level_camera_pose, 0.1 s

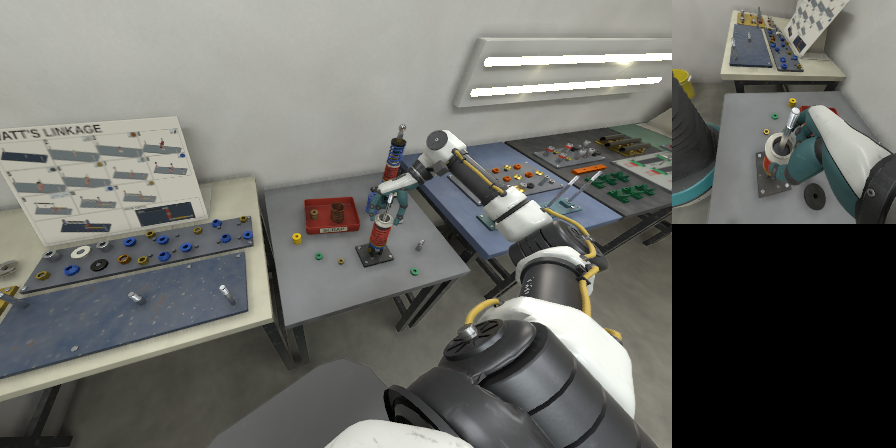R 161 460 448, -9 90 -42, -97 1 22, 32, tips 15 15 124, 15 80 126, 6 45 63, -10 43 55, -22 42 51. Base. Head -32 43. Camera 636, 3 74 68, 100 -4 0
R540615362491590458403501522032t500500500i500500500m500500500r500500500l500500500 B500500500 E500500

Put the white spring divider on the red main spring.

R540616362491590458403501522017t500512499i500488499 E501500
